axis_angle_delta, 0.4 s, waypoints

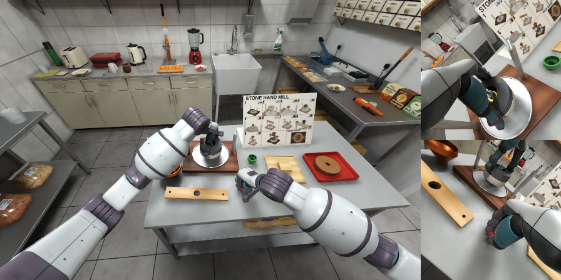R 493 -147 20, -1 0 -100, 96 29 -1, 8, tips 21 44 153, 34 72 154, 9 72 155. L 703 3 112, 0 0 -100, -95 30 0, 119, tips 22 13 152, 34 -128 154, 9 -129 155. Base. Head 1 44. Camera 130 1 687, 72 1 -69, 1 -100 0

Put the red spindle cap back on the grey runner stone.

right position: 0.1 0.0 -0.2; rotation: -0.14 -0.93 -0.34 0.2; gripper: 0.0; thumb: 0.1 1.3 -0.4; index: -0.1 -0.5 -0.2; middle: -0.1 -0.6 -0.3
left position: -0.1 0.0 6.3; thumb: 0.0 0.0 0.0; index: 0.0 0.0 0.0; middle: 0.0 0.0 0.0
base: 0.0 0.0 0.0
